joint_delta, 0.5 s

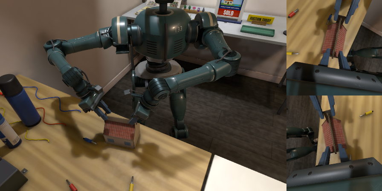R joints 55 81 -54 116 -74 71 -43, 403 -288 963, 15 48 -87, 95 -30 0, 27. L joints 91 -1 -93 71 -69 64 -40, 440 -172 964, -15 -47 -87, -96 29 1, 27. Torso joints 380. Base. Camera 956 -145 1552, -75 3 -67, 6 100 -3

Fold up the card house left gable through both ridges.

R498500500502502494500523 L500497500499500499501523 B500500500
